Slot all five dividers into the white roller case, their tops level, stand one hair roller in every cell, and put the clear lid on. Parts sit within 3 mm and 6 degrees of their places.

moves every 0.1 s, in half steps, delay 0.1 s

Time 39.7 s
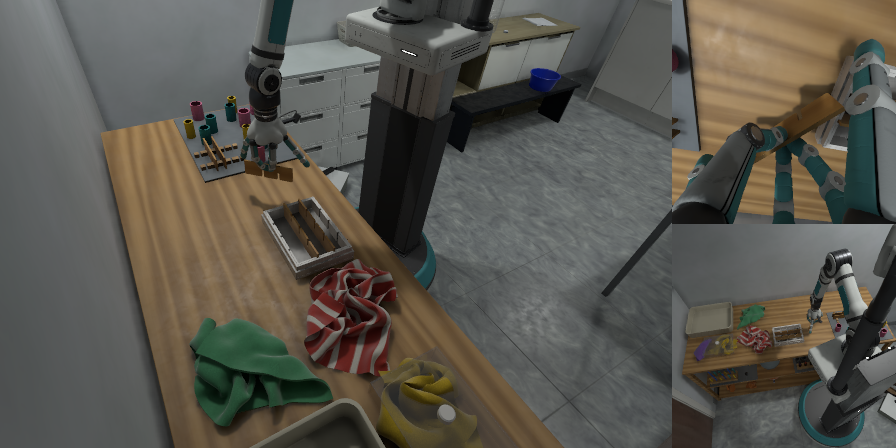C543 R461661481499600498482498402001t500492646i600468640m506507646r494507646l410471645e491504510

R575500389496446499500
R573498388498446500500
R575498391498446498500
R572498392496452498500
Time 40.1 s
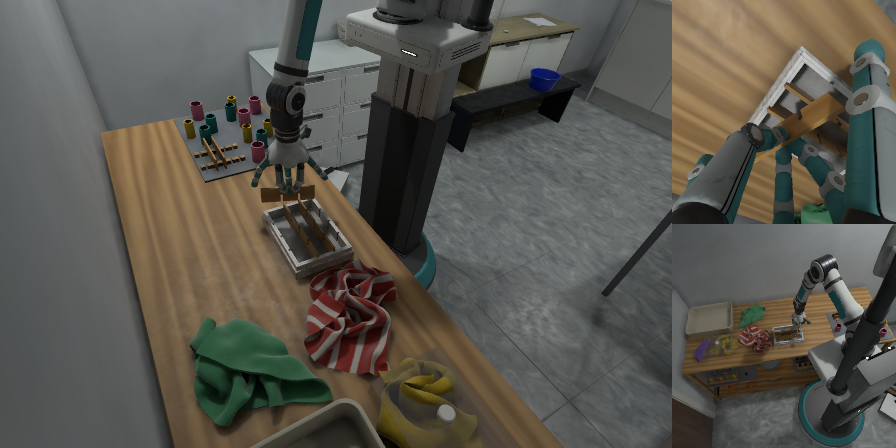C543 R480661453501600497527497404001t500492646i600468640m506507646r494507646l410471645e505508494

R570498396496462498500
R562504411498476500500
R549510430498486500500
R530518457
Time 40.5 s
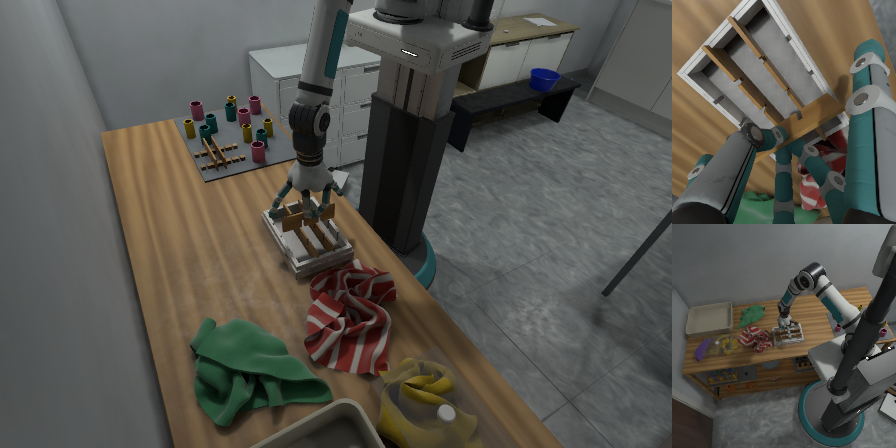C543 R492662435501600497546497411001t500492646i600468640m506507646r494507646l410471645e513512487

R513522479
R505516495498500500500
hold
hold
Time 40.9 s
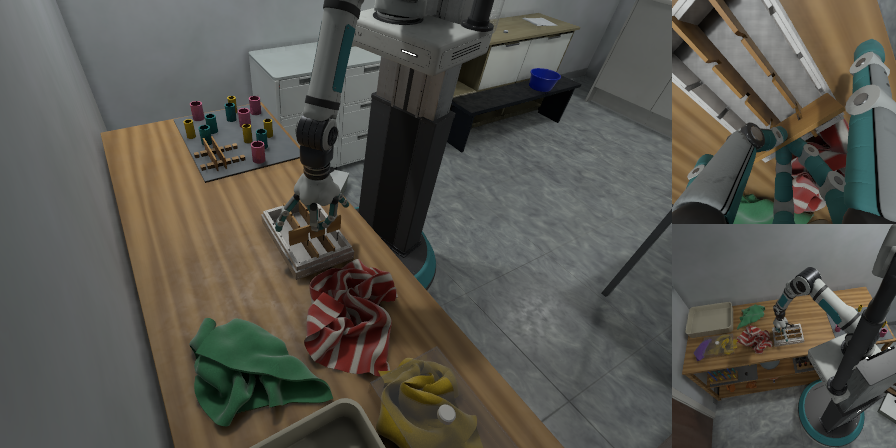C543 R495666430502600496547496412001t500492646i600468640m506507646r494507646l410471645e515517483

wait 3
R498496504
hold
Ri499500501m488484487l501500500
R499498504
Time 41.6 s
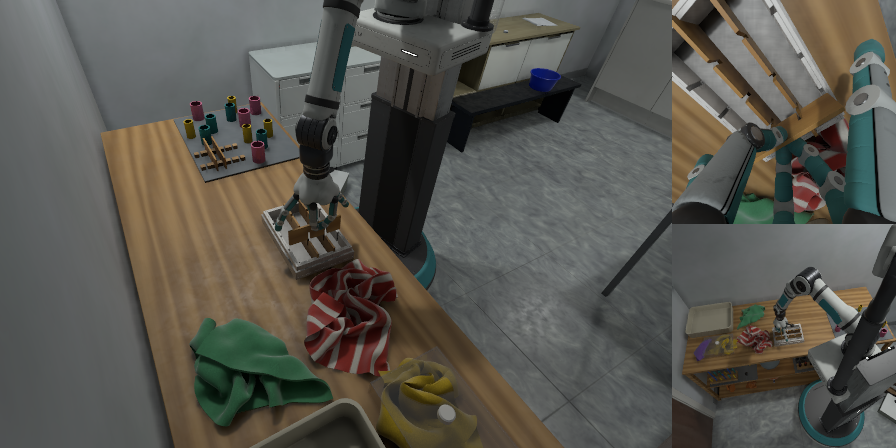C543 R495665430502600496547496412001t500492646i600468640m506507646r494507646l410471645e515517483

hold
hold
R499500504
R499502504
R499504504
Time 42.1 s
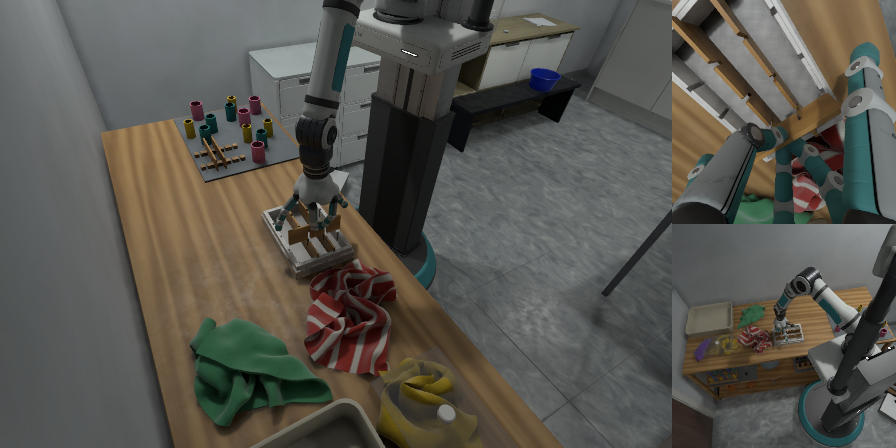C543 R494666430502600496547496412001t500492646i598468641m506507646r494507646l411471645e515517483

R500504502502502500500
R500504502
R500504502
R500506502
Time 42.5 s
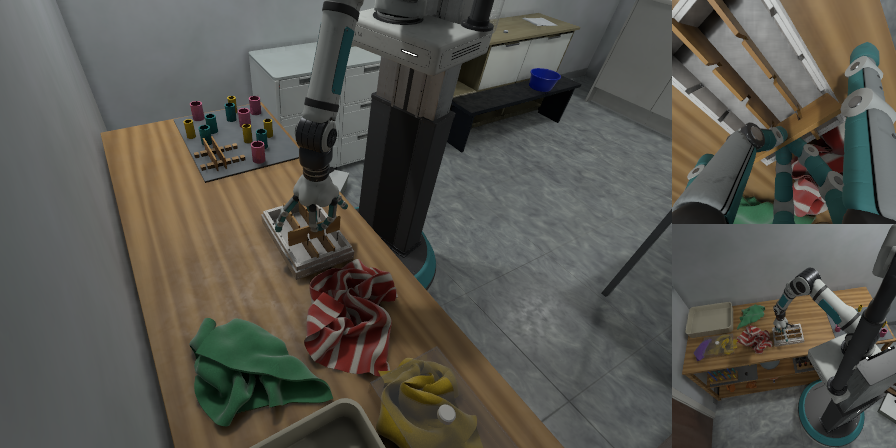C543 R494667430502600497546497412001t500492646i598468641m506507646r494507646l411471645e515518483

R500508502500500500500
R500510502502500500500
R500510502
R502510502
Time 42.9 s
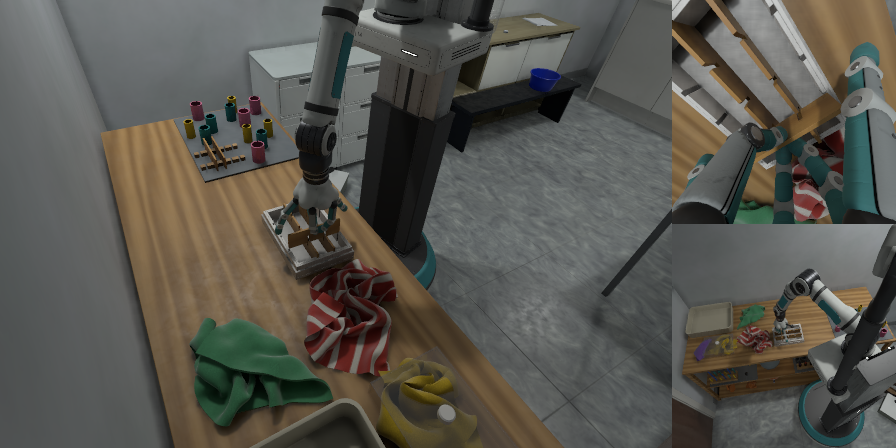C543 R494669430502600498546497411001t500492646i598468641m506507646r494507646l411471645e515520482

R502508502
R500508502502500500500
R500510502
R500510500
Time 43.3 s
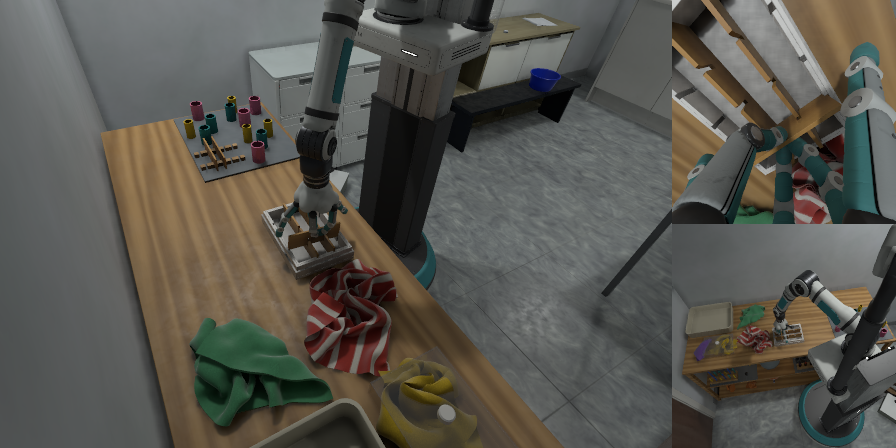C543 R494671430502600499546498411001t500492646i598468641m506507646r494507646l411471645e515522481

R500498502
R498496504
hold
hold
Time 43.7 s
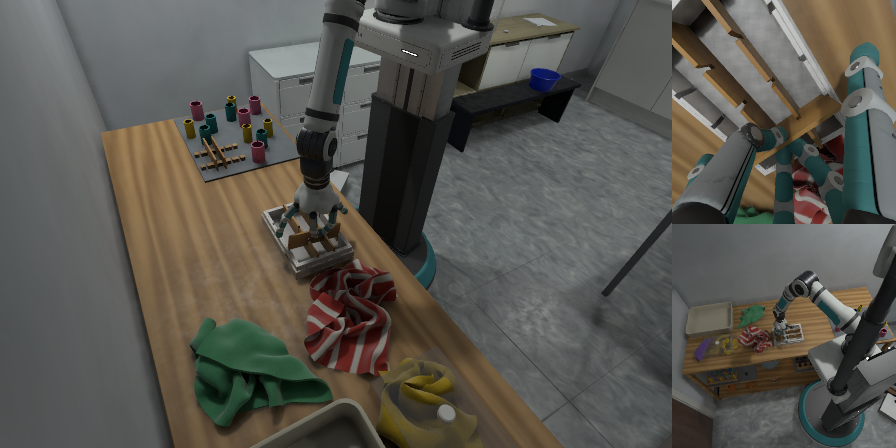C543 R495671430502600499546499411001t500493646i598468641m506507647r495507646l411471645e515522481

hold
hold
R498484502
R498468502
R499462504
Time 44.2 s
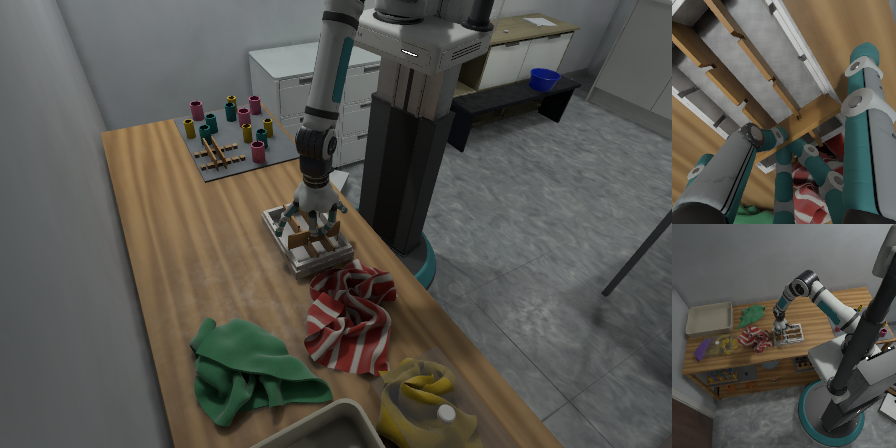C543 R494670430502600499546498411001t500493646i598468641m506507647r494508646l411471645e515521481

R501466504
R498484500505498493500
R496502498508498485500
R496506499506498487500
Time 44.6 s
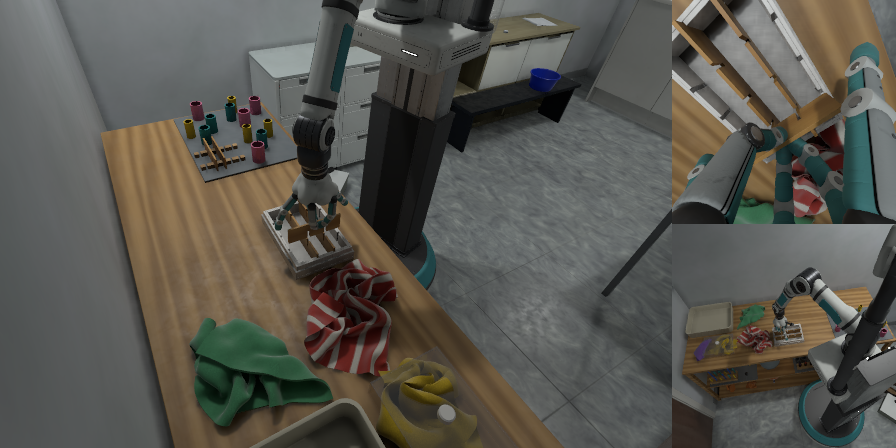C543 R494665430507600502547499412001t500493646i598468641m506507647r494508646l411471645e514519483

hold
hold
hold
hold
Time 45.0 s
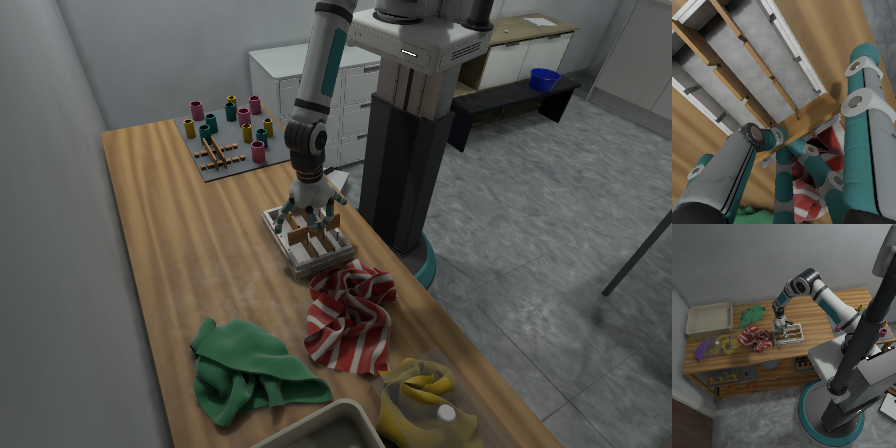C543 R494665430509600503548498412001t500493646i598468641m506507647r494508646l411471645e513520483

hold
R500502500500502500500
R500504500
R502504502500500502500
R502504502498500502500
